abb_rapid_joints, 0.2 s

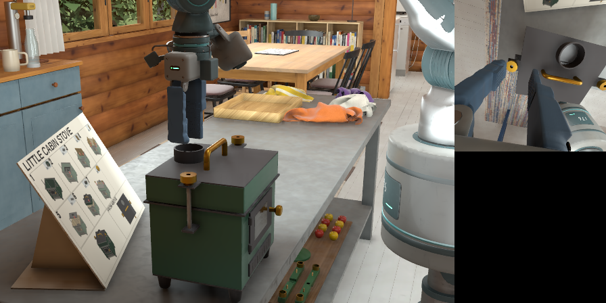R joints -27 38 79 0 63 -132, 597 293 325, 0 0 -100, -36 -93 0, 44. Torso joints 241. Base. Camera 479 1291 590, 5 -96 -29, -100 -5 0
MoveAbsJ [-27.4,38.0,78.6,-0.1,63.1,-131.6], vmax, fine, tool0;
g_MoveTo 43.9;
Set_torso [240.8];
Set_base [0.0,0.0,0.0];

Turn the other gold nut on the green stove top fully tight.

MoveAbsJ [-28.7,40.4,75.1,-0.1,64.2,-154.3], vmax, fine, tool0;
Set_base [0.1,0.0,0.0];
